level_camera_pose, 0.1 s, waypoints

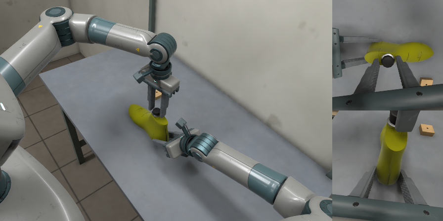R 47 774 581, -45 66 60, 80 0 61, 56. L 20 658 620, 0 100 0, -78 0 63, 42. Base. Camera 803, 6 73 68, 100 -8 0
R512694395455566560580500561056 L505664405500600500422500563042 B500500500

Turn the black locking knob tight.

R512694395455566560579499561046 L505664405500600500401500487042 B500499500
